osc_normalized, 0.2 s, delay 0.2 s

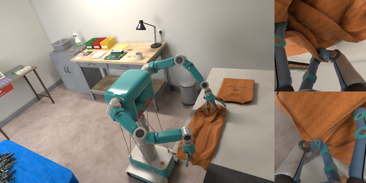R 594 -271 834, 0 0 -100, 100 10 0, 0, tips 0 -3 123, 76 0 122, 0 6 128, -85 0 118. L 655 212 864, 47 -35 -81, -3 91 -42, 0, tips 0 2 123, 75 0 122, 0 -6 128, -75 0 122. Base. Camera 968 -1074 2000, -54 65 -54, 84 50 -23

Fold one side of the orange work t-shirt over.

[0.000, 0.000, 0.000, 0.000, 0.000, 0.000, 1.00, 0.000, 0.000, 0.000, 0.000, 0.000, 0.000, 0.000, 0.000, 0.000, 0.000, 0.000, 0.000, -0.042, 0.030, 0.026, 0.153, -0.011, -0.121, 1.00, 0.000, 0.000, 0.000, 0.000, 0.000, 0.000, 0.000, 0.000, 0.000, 0.000, 0.000, 0.000, 0.000, 0.000, 0.000]
